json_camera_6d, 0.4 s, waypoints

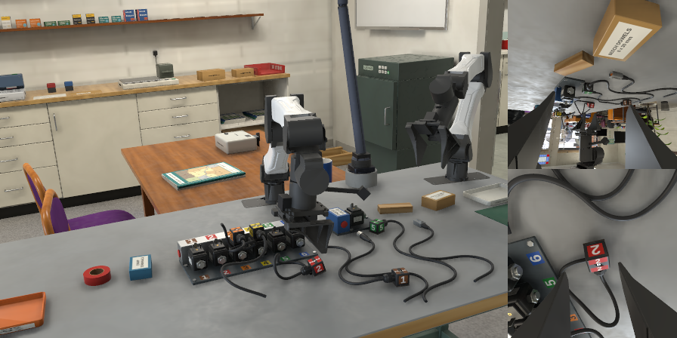R 139 159 1119, -3 96 27, 29 27 -92, 53. L 499 -15 1470, -46 84 -28, 63 9 -77, 75. Camera 551, -6 -96 -29
{"right": {"position": [0.139, 0.159, 1.119], "rotation": [0.957, -0.048, 0.288, 0.290, 0.273, -0.918], "gripper": 0.053}, "left": {"position": [0.499, -0.015, 1.470], "rotation": [0.626, 0.529, 0.573, 0.630, 0.089, -0.771], "gripper": 0.075}}

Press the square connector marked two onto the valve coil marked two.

{"right": {"position": [0.140, 0.173, 1.122], "rotation": [0.966, -0.039, 0.257, 0.257, 0.276, -0.926], "gripper": 0.053}, "left": {"position": [0.499, -0.015, 1.470], "rotation": [0.626, 0.529, 0.573, 0.631, 0.088, -0.771], "gripper": 0.075}}
